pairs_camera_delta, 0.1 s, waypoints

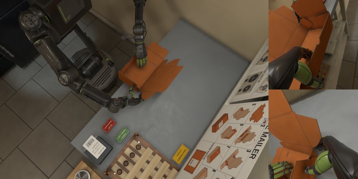R 20 5 1150, 20 -69 70, 75 57 35, 73, tips 15 5 125, 21 97 126, 4 90 125, -12 91 122, -27 96 107. L 26 -213 1300, -3 29 96, -17 -95 28, 93, tips 16 5 124, 21 -103 125, 4 -103 125, -13 -103 122, -28 -102 103. Base. Camera 1982, 3 -32 -95

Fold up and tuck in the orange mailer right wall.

R: position x=-12 y=-17 z=-4 rotation rx=-1.5 ry=+3.1 rz=-1.6 grip=-7 thumb thumb_x=+1 thumb_y=+8 thumb_z=+0 index index_x=+0 index_y=-1 index_z=+0 middle middle_x=+0 middle_y=-4 middle_z=+0 ring ring_x=-1 ring_y=-2 ring_z=+0 little little_x=+0 little_y=-5 little_z=+2 | L: position x=-3 y=-2 z=+15 rotation rx=+3.2 ry=-1.4 rz=-0.3 grip=-2 thumb thumb_x=-1 thumb_y=+0 thumb_z=+0 index index_x=+0 index_y=+0 index_z=+0 middle middle_x=+1 middle_y=+2 middle_z=+2 ring ring_x=+0 ring_y=+0 ring_z=+0 little little_x=+0 little_y=+0 little_z=+0 | base forward=+0 left=+0 turn_left=+0.0
